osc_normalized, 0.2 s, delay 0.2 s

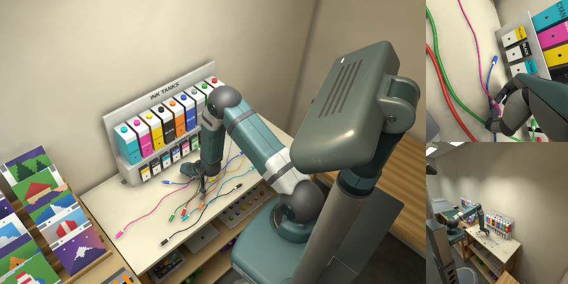R 562 -73 -1, 12 -35 -93, 95 32 0, 6, tips 16 27 105, 19 53 107, 7 43 74. Base. Camera -111 531 1197, 46 -50 -74, -73 -68 1

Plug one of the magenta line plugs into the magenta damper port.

[0.000, 0.000, 0.000, 0.000, 0.000, 0.000, 1.00, 0.001, 0.013, -0.003, 0.003, -0.017, -0.005, 0.000, 0.000, -0.015, 0.000, 0.000, 0.000]
